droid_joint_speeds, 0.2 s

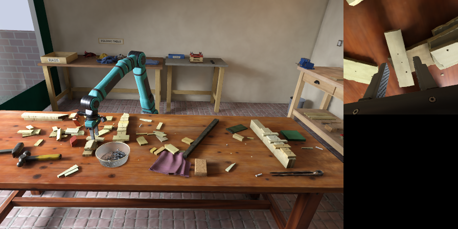R joints 23 15 96 0 69 74, 732 -279 816, -1 0 -100, 99 -12 -1, 43. Base. Camera 1891 183 1543, -90 1 -44, 0 100 4

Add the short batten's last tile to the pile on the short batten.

[0.00, 0.01, 0.04, 0.00, -0.05, 0.00, 0.61, 0.000, 0.000, 0.00]
